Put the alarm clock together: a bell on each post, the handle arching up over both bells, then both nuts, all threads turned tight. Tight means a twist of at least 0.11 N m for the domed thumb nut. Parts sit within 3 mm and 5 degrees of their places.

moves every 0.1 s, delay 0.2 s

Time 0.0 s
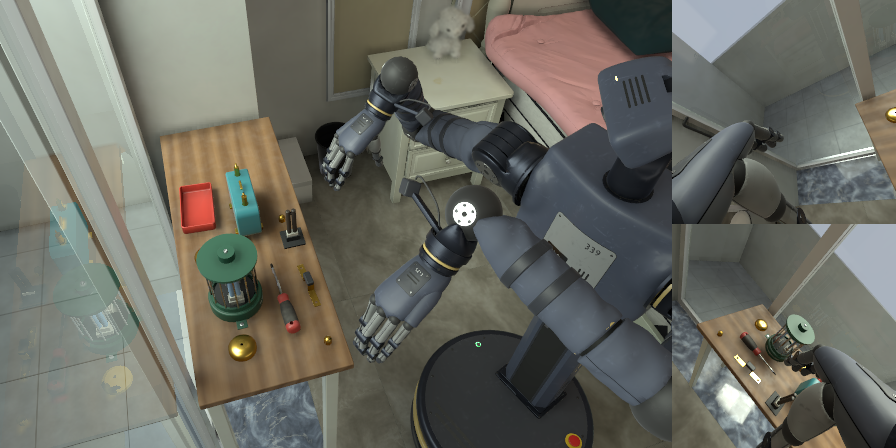C550 R514713465500600500419500442096t515488623i521606624m504606625r487607622l472604602e556727523 L522686359500600500581500558096t515512623i521394624m504394625r487393622l472396602e596654314

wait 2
R500500498
R499500495499499500500
R498500493e494502496
R498500490498499499500e491503494
R498500487497498499500e490502493
R497500484497497499500e488502493
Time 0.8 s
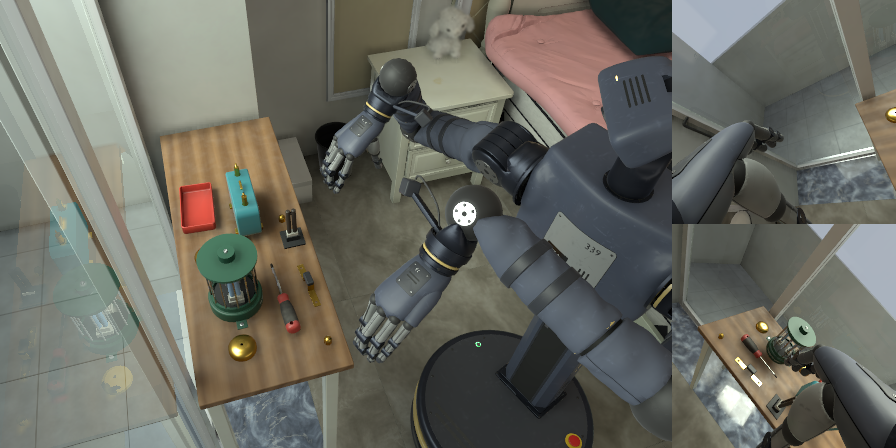C550 R513713463500600499419499441096t515488623i521606624m504606625r487607622l472604602e555727522 L522686359500600500581500558096t515512623i521394624m504394625r487393622l472396602e596654314

R497499481497497499500e486501492
R497499479497497499500e484500490
R497498477497497499500e482500489
R498498476497497499500e482499489
R498497474497496500500e482498488
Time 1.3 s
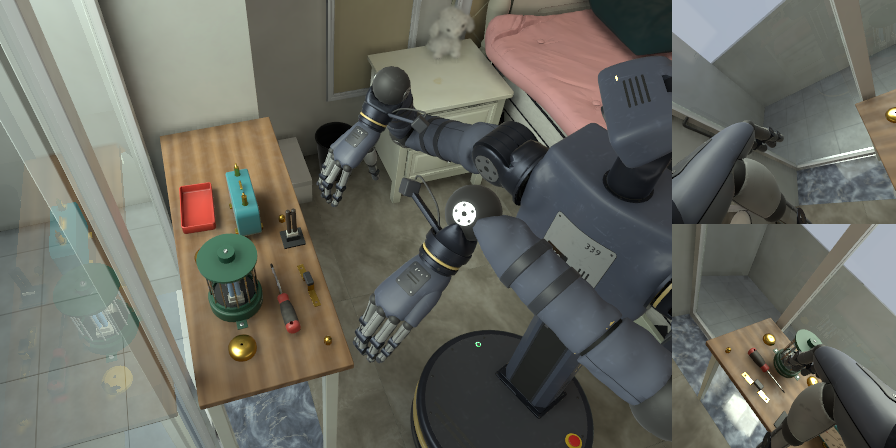C550 R512713453503600494422498437096t515488623i521606624m504606625r487607622l472604602e547727518 L522686359500600500581500558096t515512623i521394624m504394625r487393622l472396602e596653314

R499496473497496500500e481496487
R500496473498497499500e480494487
R500496473498497499500e480492487
R500495473499497500500e480491487
R501495474499497500500e481489487
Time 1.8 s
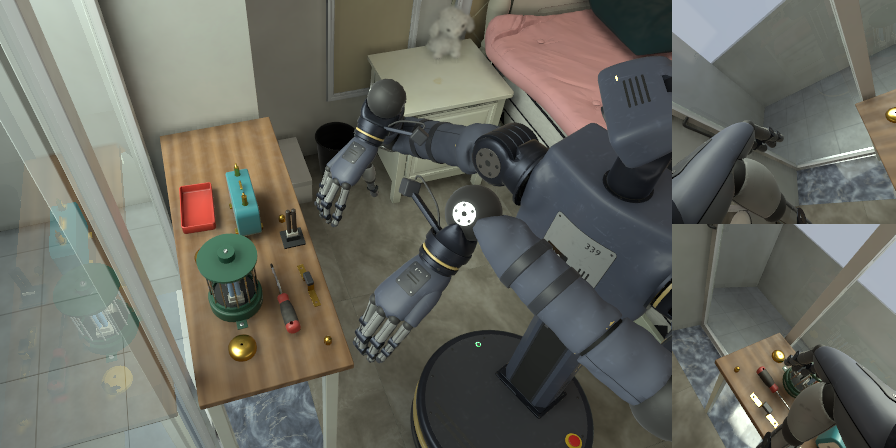C550 R511711440505599490426497433096t515488623i521606624m504606625r487607622l472604602e537725512 L522686359500600500581500558096t515512623i521394624m504394625r487393622l472396602e596653314

R502495475500498500500e481488487
R503496476500498500500e483486488
R503496478501499501500e485484491
R502497480
R502497482501501501500e488483493
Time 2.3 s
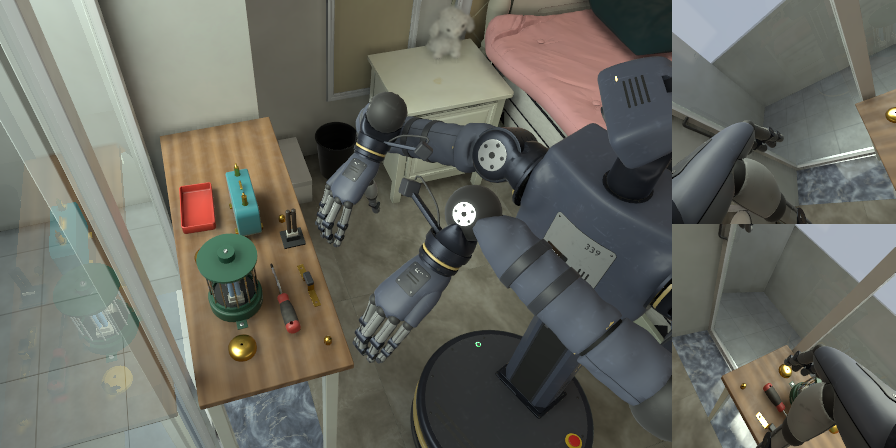C550 R511709425505599491430497429096t515488623i521606624m504606625r487607622l472604602e526718506 L522686359500600500581500558096t515512623i521394624m504394625r487393622l472396602e596654315

R501498484502501501500e489481494
R500498487502502501500e491481495
R500499489502503501500e493481497
R499500491502503501500e495481499
R499500493502503501500e496482500
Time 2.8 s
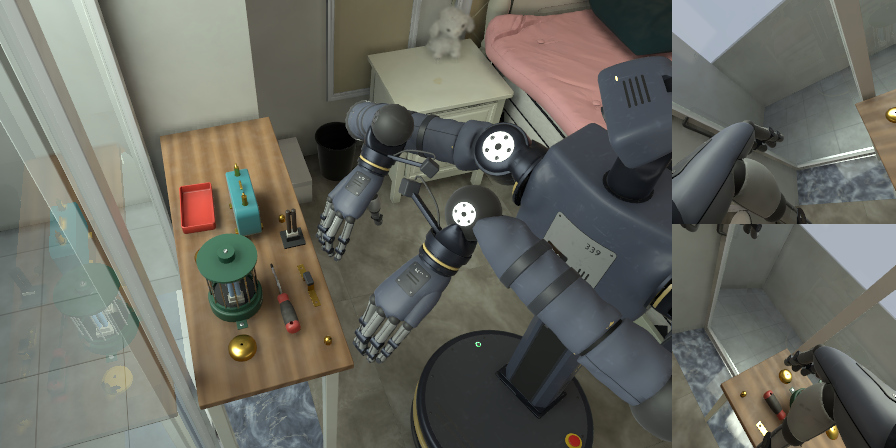C550 R512707417503600494428499431096t515488623i521606624m504606625r487607622l472604602e520708502 L522686359500600500581500558096t515512623i521394624m504394625r487393622l472396602e596653314

R498500495501504501500e498484502
R497500496501504501500e499484502
R497501497501504501500e499487500
R497501499501504501500e500488501
R497501500501503500500e501489502
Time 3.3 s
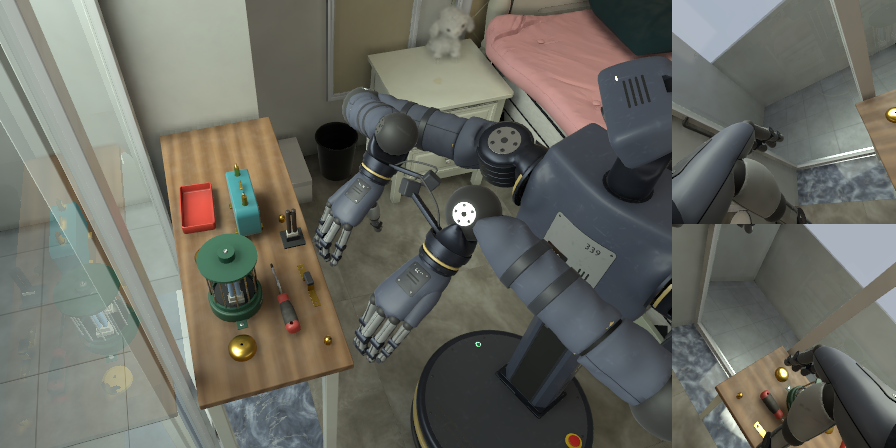C550 R510708414501600498423499436096t515488623i521606624m504606625r487607622l472604602e518698501 L522686359500600500581500558096t515512623i521394624m504394625r487393622l472396602e596654315

R497500500501503500500e501489503
R498501500501503501500e500492501
R498501500501503501500e500493502
R498501500
R499500500500501500500
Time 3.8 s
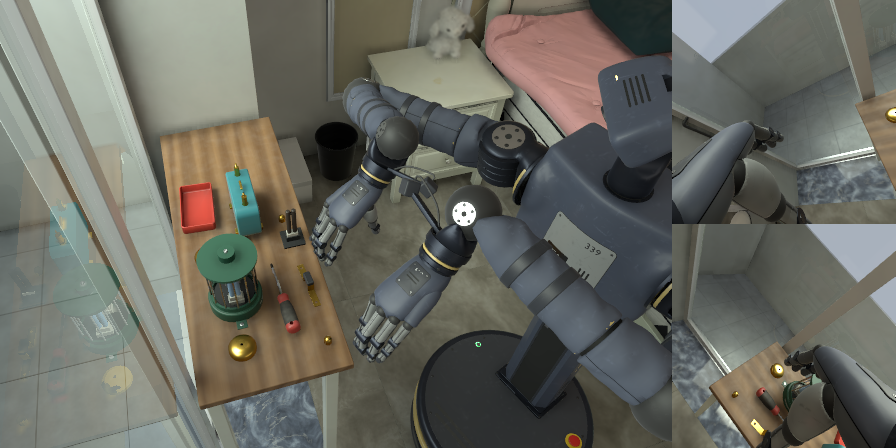C550 R509708414500600500420500441096t515488623i521606624m504606625r487607622l472604602e518693502 L522686359500600500581500558096t515512623i521394624m504394625r487393622l472396602e596653314

hold
hold
R500500500 B500500499
B500500495
B500500488
B500500482
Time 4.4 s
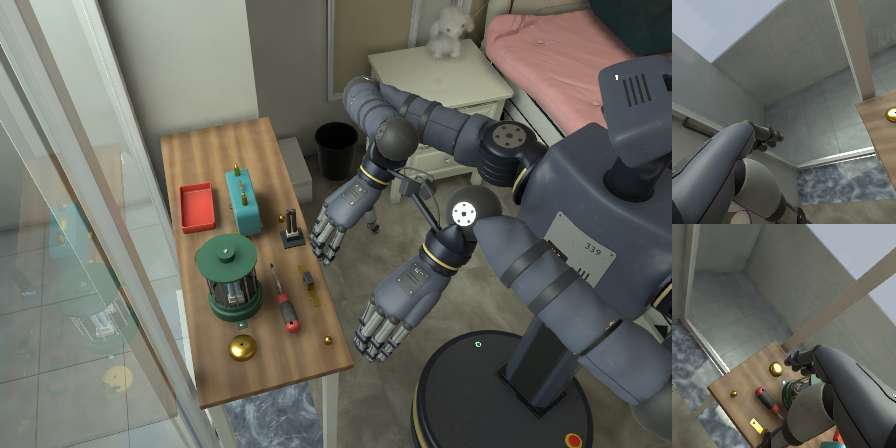C550 R508709414500600500419500442096t515488623i521606624m504606625r487607622l472604602e518692502 L522686359500600500581500558096t515512623i521394624m504394625r487393622l472396602e596653314

B500500476
R500500502 B500500470
L500500501 B500500464
R500499501500501500500 B500500459
B500500454
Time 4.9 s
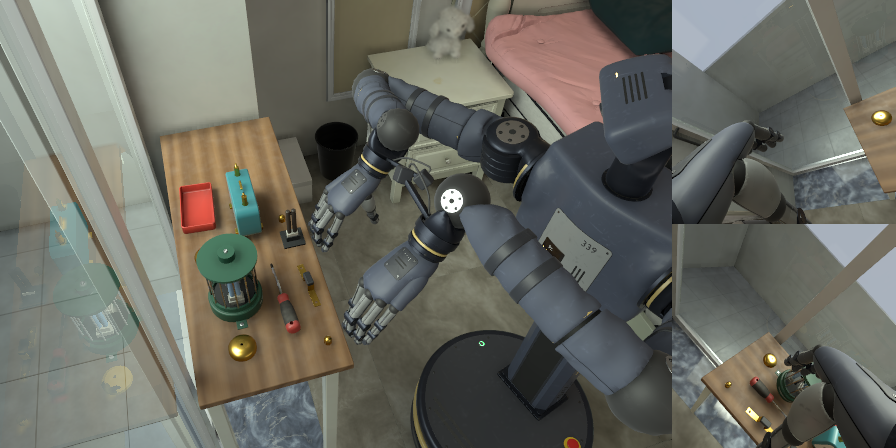C550 R508709423500600500415500448096t515488623i521606624m504606625r487607622l472604602e524692511 L517686367500600500585500552096t515512623i521394624m504394625r487393622l472396602e588653317

B500500449
B500500444
B500500440
B500500436
L500499501 B500500432
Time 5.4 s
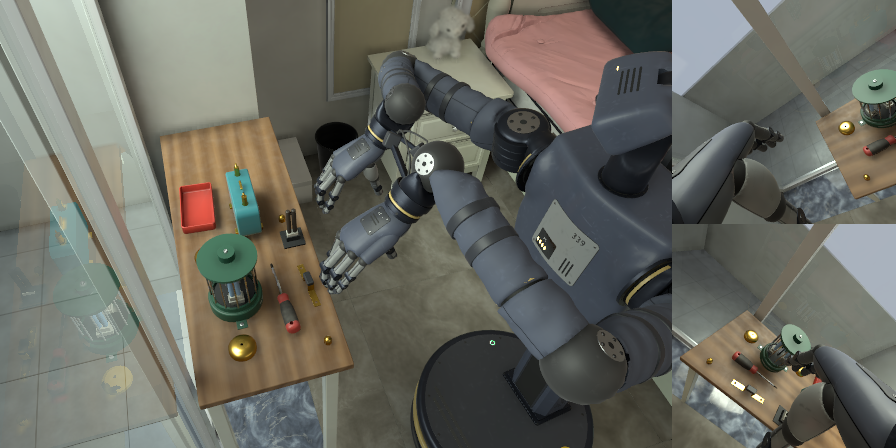C550 R511708445500600500406500465096t515488623i521606624m504606625r487607622l472604602e542692528 L510686389500600500593500536096t515512623i521394624m504394625r487393622l472396602e571653327

R501500501 B500500428
B500500425
L501500500 B500500422
L501500500 B500500419
B500500417
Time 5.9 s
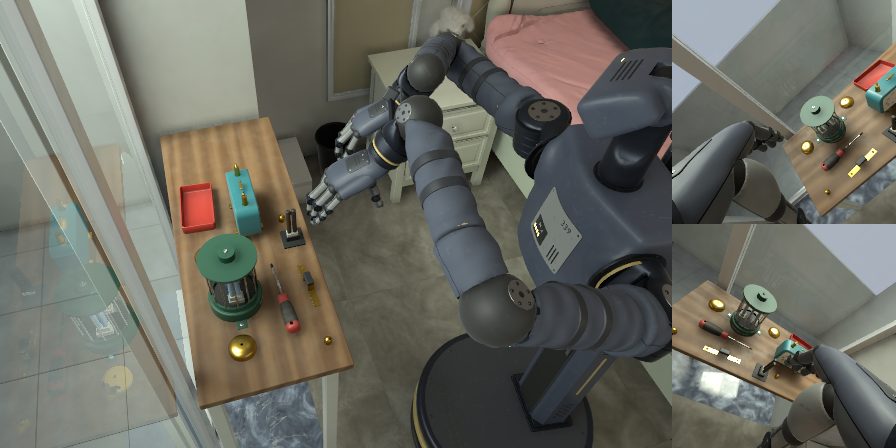C550 R521708476500600500401500490096t515488623i521606624m504606625r487607622l472604602e574692548 L506686422500600500599500511096t515512623i521394624m504394625r487393622l472396602e549653346

B500500416
B500500415
B500500414
B500500413
B500500413
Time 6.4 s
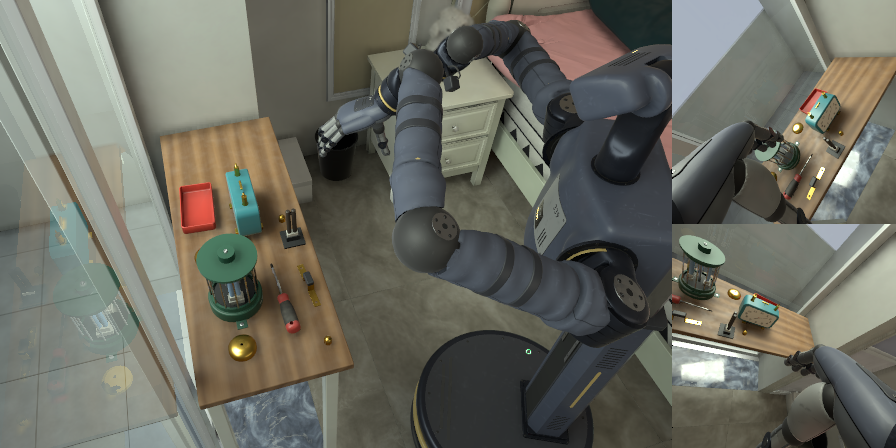C550 R544708508500600500402500521096t515488623i521606624m504606625r487607622l472604602e616692560 L513686460500600500598500480096t515512623i521394624m504394625r487393622l472396602e531653376

B500500414
B500500415
B500500416
B500500418
B500500420
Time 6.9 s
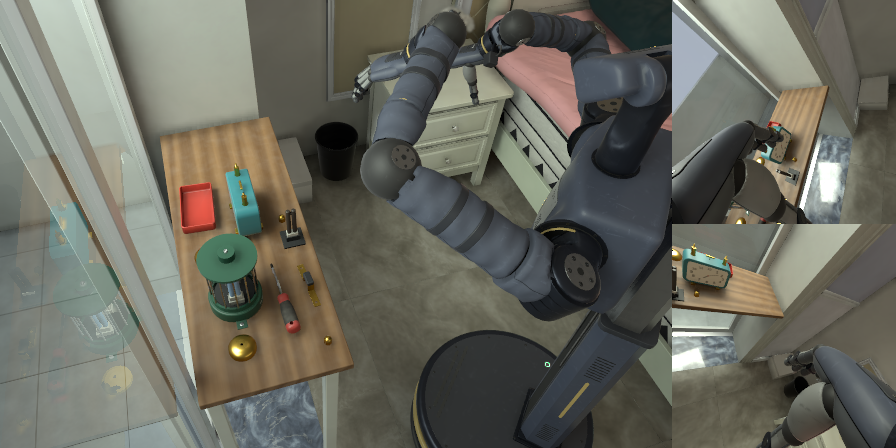C550 R577708531500600500414500551096t515488623i521606624m504606625r487607622l472604602e661692558 L532686497500600500586500450096t515512623i521394624m504394625r487393622l472396602e522653411

B500500423
B500500426
B500500430
B500500433
B500500437
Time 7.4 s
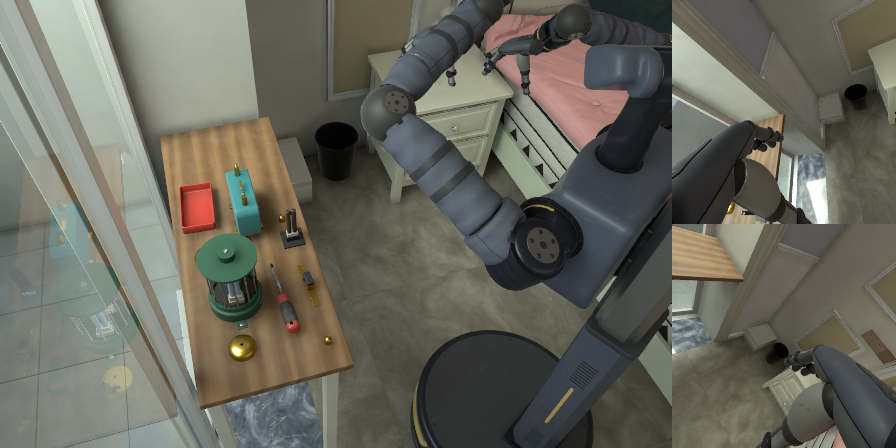C550 R612708543500600500433500574096t515488623i521606624m504606625r487607622l472604602e701692544 L559686523500600500568500426096t515512623i521394624m504394625r487393622l472396602e524653443

B500500442
R499500500 B500500447
L499500499 B500500452
B500500456
R499500499 B500500462
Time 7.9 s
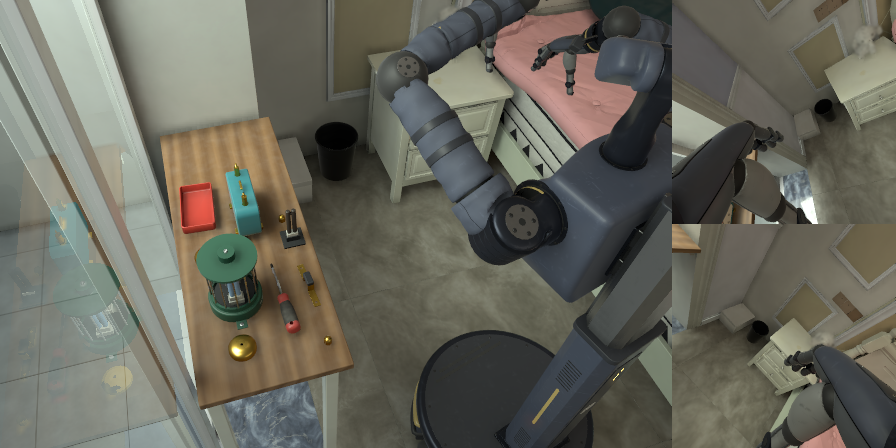C550 R640708544500600500451500587096t515488623i521606624m504606625r487607622l472604602e727692525 L585686537500600500549500413096t515512623i521394624m504394625r487393622l472396602e532653468

B500500468
B500500474
B500500479
L498500500 B500500485
R499499500 B500500491
